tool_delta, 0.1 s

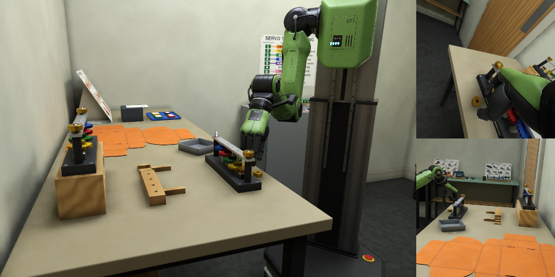R 138 263 811, 0 100 0, -45 0 -89, 22, tips 15 21 124, 15 73 125, 6 43 74, -10 41 66. Base. Camera 312, 0 24 97, 100 0 0

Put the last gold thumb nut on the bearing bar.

R504505507499500499495t500505499i501495499m500500499r500500500 B500500500
